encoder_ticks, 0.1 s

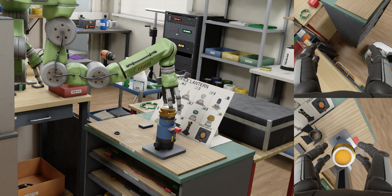R joints 24 -8 83 44 128 135 -134, 524 -403 233, 19 -11 -98, -51 -86 0, 75, tips 18 -45 147, 18 45 147, -18 44 147, -18 -44 147. L joints 62 -46 72 91 110 -154 59, 340 347 201, 52 -37 -77, -76 -62 -22, 126, tips 18 74 147, 18 -74 147, -18 -74 147, -18 74 147. Torso joints 834. Base. Camera -702 -1548 744, 66 70 -28, 74 -66 8
2323,1957,2988,2549,3508,3582,521,75,18,-45,147,18,45,147,-18,44,147,-18,-44,147,2756,1529,2864,3085,3298,291,2714,126,18,74,147,18,-74,147,-18,-74,147,-18,74,147,834,0,0,2048

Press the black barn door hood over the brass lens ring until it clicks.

2323,1957,2989,2549,3508,3583,520,75,18,-45,147,18,46,147,-18,46,146,-18,-45,147,2756,1529,2864,3085,3298,290,2714,126,18,74,147,18,-74,147,-18,-74,147,-18,74,147,834,0,0,2048
